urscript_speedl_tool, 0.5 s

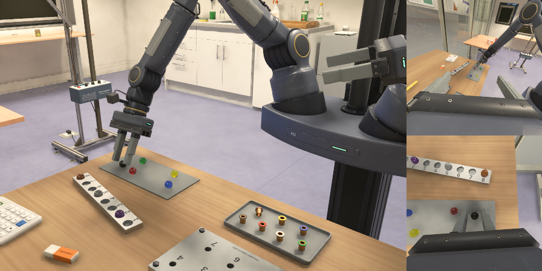R -220 415 865, -27 87 -41, -84 0 55, 31. L 230 129 636, -90 28 35, 35 -5 94, 110. Camera 447, 0 37 93, 100 0 0

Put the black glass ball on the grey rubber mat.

speedl(in_tool([0.039, -0.013, -0.124, 0.00, 0.00, 0.00]), a=5) # right
rq_move(90) # right
speedl(in_tool([0.000, 0.000, 0.000, 0.00, 0.00, 0.00]), a=5) # left
rq_move(0) # left
